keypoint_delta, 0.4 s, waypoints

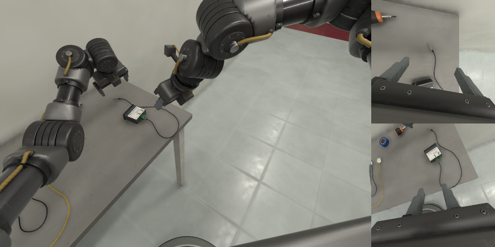R -65 362 394, -46 83 30, 67 11 74, 40. L -299 451 595, -21 88 43, 72 -15 67, 105. Camera 1379, 0 76 65, 100 0 0

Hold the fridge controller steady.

R479522525498499503492492509 L508510511531534444577521403
